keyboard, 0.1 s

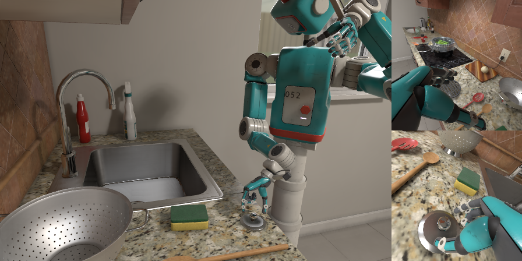R 160 407 580, -4 88 -47, -100 -3 3, 28, tips 10 5 82, 10 57 83, 4 29 49, -7 26 44, -14 26 40. L 247 -5 541, -83 56 -6, -10 -4 99, 63, tips 10 8 81, 14 -69 82, 3 -70 83, -8 -70 80, -19 -69 68. Camera 612, 1 31 95, 100 -2 0

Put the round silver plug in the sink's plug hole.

R> f4 s2 x4 index 0 -3 0
